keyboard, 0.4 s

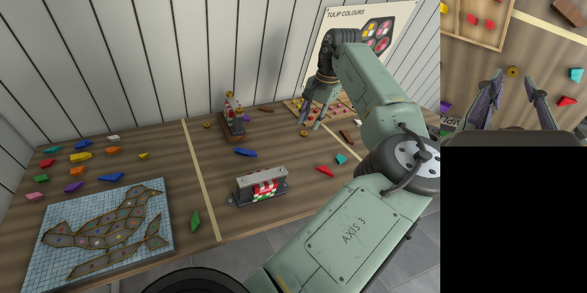R 302 420 539, 0 100 0, 59 0 -81, 39. Base. Camera 487, 0 71 71, 100 0 0

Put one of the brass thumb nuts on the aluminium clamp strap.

> f12 w1
